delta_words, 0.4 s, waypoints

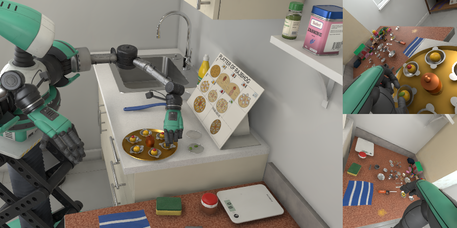R -264 564 759, 0 100 0, 96 0 -28, 96, tips 15 -12 123, 21 106 124, 4 106 125, -13 107 122, -28 104 102. L 33 786 1135, 0 100 -2, 3 2 100, 11, tips 17 -27 106, 18 -63 107, 7 -44 70, -10 -41 62, -21 -40 56. Base. Camera 813, 3 50 87, 100 -6 0

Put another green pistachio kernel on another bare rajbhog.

R right 0t500500500 L right 101 down 7 away 21 tipaway 2 ccw 12 open 3t500501500i500497500m499500504r500501503l501501503 B500500500
